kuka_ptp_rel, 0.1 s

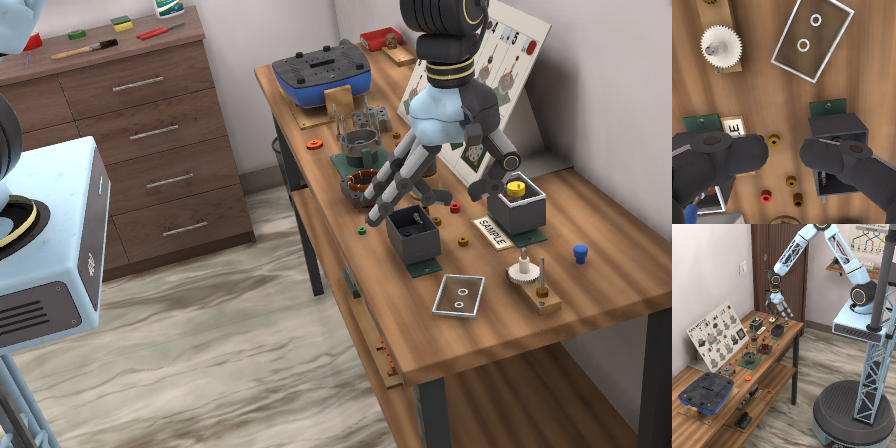R joints 19 39 32 115 -35 36 -133, 641 69 120, 0 0 -100, -98 18 0, 21, tips 0 -23 157, 30 125 157, 0 21 160, -30 125 157. Torso joints 566. Camera 345 -730 615, 12 85 -51, 96 -24 -16

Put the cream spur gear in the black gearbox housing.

PTP_REL {A1 0.59, A2 0.98, A3 -0.83, A4 -1.76, A5 0.54, A6 0.41, A7 -2.26}
GRIP(22.0)
